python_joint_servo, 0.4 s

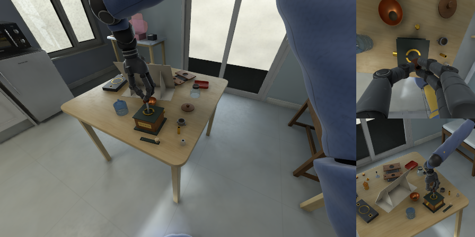R joints 128 -1 -116 92 -71 40 -71, 700 146 199, -5 -13 -99, -36 -92 14, 3, tips 0 -13 176, 15 14 177, -15 11 178. Torso joints 454. Base. Camera 140 -3 555, 74 -2 -68, -3 -100 0
arm.servo_j([2.239, -0.018, -2.027, 1.601, -1.245, 0.703, -1.242])
arm.gripper.move(0.003)
arm.move_thumb(0.000, -0.013, 0.176)
arm.move_index(0.015, 0.014, 0.177)
arm.move_middle(-0.015, 0.011, 0.178)
torso.move(0.454)
base.move(0.000, 0.000, 0.000)

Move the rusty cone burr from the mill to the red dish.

arm.servo_j([2.297, -0.035, -2.073, 1.599, -1.192, 0.761, -1.235])
arm.gripper.move(0.000)
arm.move_thumb(0.000, 0.009, 0.165)
arm.move_index(0.015, -0.003, 0.169)
arm.move_middle(-0.015, -0.003, 0.170)
